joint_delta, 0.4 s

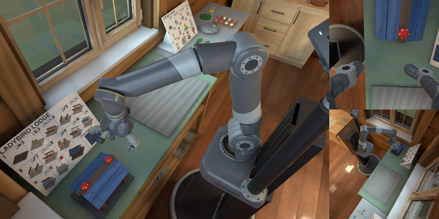R joints -23 12 16 100 -27 80 18, 459 298 299, 1 -1 -100, 100 0 1, 70, tips 0 -48 174, 30 124 157, 0 46 177, -30 125 156. Torso joints 729. Base. Camera 104 614 1025, 31 -58 -75, -85 -52 4

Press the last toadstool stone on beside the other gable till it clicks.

done
